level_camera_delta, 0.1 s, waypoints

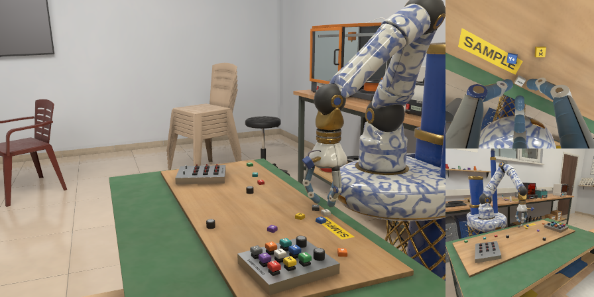R 249 405 1011, -1 100 0, -28 0 96, 28, tips 0 -22 147, 19 11 147, -19 11 146. Base. Camera 462, -1 25 97, 100 4 0

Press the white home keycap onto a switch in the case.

R500516502500500500501t500500500i500500500 B500500500
